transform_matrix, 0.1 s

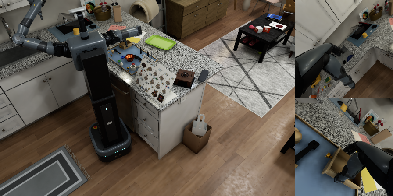R 569 -496 52, 1 0 -100, 97 26 0, 83, tips 17 -4 124, 28 95 125, 6 95 124, -17 95 121. L 547 255 583, 0 0 -100, -100 0 0, 96, tips 17 13 122, 29 -106 123, 6 -107 125, -18 -107 121. Base. Camera -1619 258 1494, 63 -30 -71, -45 -89 -2
right matrix: -0.260 0.966 0.005 0.569 0.966 0.260 -0.001 -0.496 -0.003 0.005 -1.000 0.052; gripper: 0.083; thumb: 0.017 -0.004 0.124; index: 0.028 0.095 0.125; middle: 0.006 0.095 0.124; ring: -0.017 0.095 0.121
left matrix: 0.000 -1.000 -0.001 0.547 -1.000 0.000 0.000 0.255 0.000 0.001 -1.000 0.583; gripper: 0.096; thumb: 0.017 0.013 0.122; index: 0.029 -0.106 0.123; middle: 0.006 -0.107 0.125; ring: -0.018 -0.107 0.121
base: 0.000 0.000 0.000

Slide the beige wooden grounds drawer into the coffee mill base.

right matrix: -0.260 0.966 0.005 0.569 0.966 0.260 -0.001 -0.495 -0.002 0.005 -1.000 0.055; gripper: 0.068; thumb: 0.017 0.021 0.125; index: 0.027 0.079 0.126; middle: 0.006 0.087 0.124; ring: -0.017 0.091 0.122
